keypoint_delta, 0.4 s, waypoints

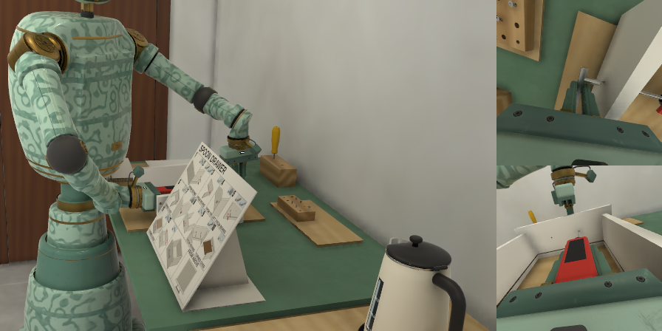R -169 564 1573, 90 2 43, 43 0 -90, 42. L 8 548 1680, 7 99 12, -89 12 -43, 11. Base. Camera 644, 2 28 96, 100 -7 0

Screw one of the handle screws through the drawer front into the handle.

R501500501505496491496496509 L501506500509499504489502495 B500500500
